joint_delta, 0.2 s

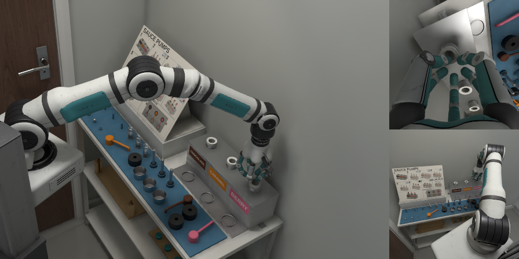R joints 44 59 58 0 62 -129, 563 -491 180, 0 0 -100, 9 100 0, 28, tips 0 -22 147, 21 -7 146, 13 18 146, -13 17 146, -19 -6 146. Torso joints 735. Base. Camera -564 -906 1330, 66 39 -64, 57 -82 9

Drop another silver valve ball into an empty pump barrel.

R475442595500464524499t500500500i500500501m500500501r500500501l499500500 B500500500
